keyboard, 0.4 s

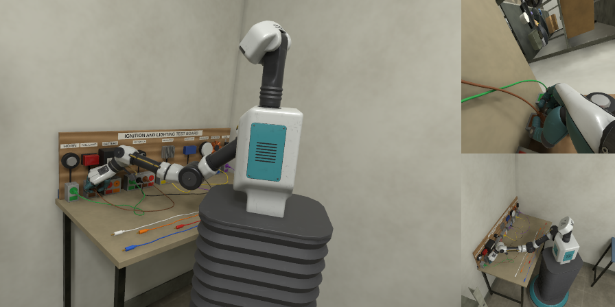R -527 514 1199, -37 87 34, -68 0 -73, 9, tips 17 29 107, 18 64 107, 6 43 74, -10 40 66, -21 39 59. Base. Camera 555, 3 22 97, 99 -12 0

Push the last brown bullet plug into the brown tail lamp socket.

> d1 f1 s3 x9 thumb 0 2 0 index 1 -7 0
